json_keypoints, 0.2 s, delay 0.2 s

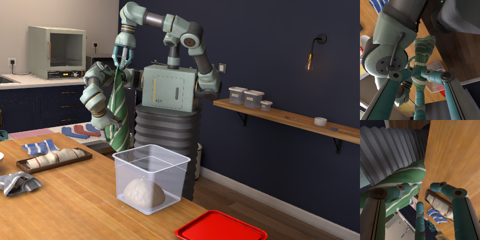R 504 -144 1105, -67 0 -74, 50 -74 -45, 49, tips 0 -33 146, 28 17 147, -28 16 147. L 383 -150 1373, 14 -9 -99, -83 54 -16, 0, tips 0 8 144, 6 -1 143, -8 -5 144. Base. Camera 1901 460 1579, -95 -20 -25, -23 97 9
{"right": {"points": [584.5, -144.0, 1194.6, 487.0, -118.4, 1120.9, 521.6, -169.3, 1089.7], "thumb": [0.0, -32.6, 146.2], "index": [28.1, 16.6, 146.5], "middle": [-28.0, 16.3, 146.8]}, "left": {"points": [366.0, -139.0, 1491.8, 374.4, -144.1, 1371.8, 391.1, -155.0, 1375.1], "thumb": [0.0, 8.4, 144.1], "index": [6.3, -0.6, 143.2], "middle": [-8.3, -4.7, 144.0]}, "base": [0.0, 0.0, 0.000]}

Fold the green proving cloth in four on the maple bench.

{"right": {"points": [574.2, -137.2, 1172.6, 475.4, -113.3, 1099.9, 512.0, -163.3, 1067.4], "thumb": [0.0, -32.9, 146.2], "index": [28.1, 16.1, 146.4], "middle": [-28.2, 16.7, 146.8]}, "left": {"points": [366.0, -138.9, 1491.9, 374.5, -144.0, 1371.9, 391.1, -154.8, 1375.2], "thumb": [0.0, 0.9, 140.0], "index": [-4.6, 2.7, 137.0], "middle": [3.7, 2.3, 136.9]}, "base": [-0.2, 0.0, 0.000]}
